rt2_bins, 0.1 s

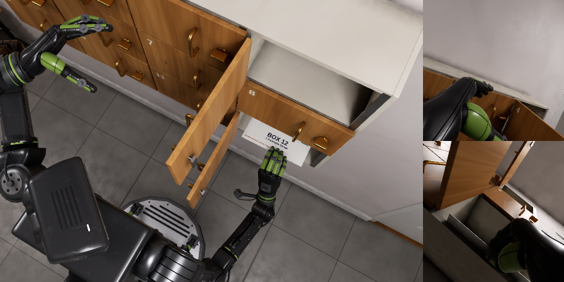R 502 -303 957, 98 14 15, -18 21 96, 0, tips 16 43 123, 20 55 126, 3 52 125, -12 50 121, -27 49 109. L 322 70 1533, 30 -92 -25, -89 -17 -42, 96, tips 15 12 123, 21 -106 124, 4 -106 125, -13 -107 122, -28 -104 102. Camera 112 -298 2163, 26 15 -95, 48 -88 -1

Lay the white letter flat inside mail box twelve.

0 128 128 128 128 128 128 255 128 128 128 128 128 128 128 128 128 128 128 128 128 128 128 128 128 128 128 128 128 0 128 128 128 128 128 128 128 128 128 128 128 128 128 128 128
